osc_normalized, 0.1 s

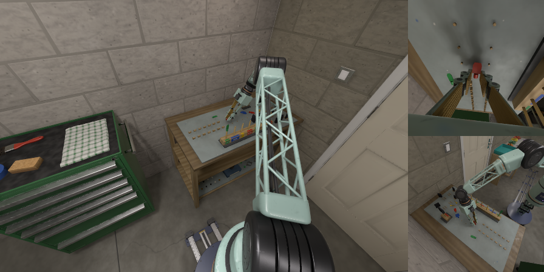R 874 -513 60, 10 46 -88, -99 14 -4, 26. Base. Camera 53 171 860, 63 -34 -70, -48 -88 0

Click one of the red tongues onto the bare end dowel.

[-0.044, -0.047, 0.061, -0.087, -0.067, 0.062, 1.00, 0.000, 0.000, 0.000]
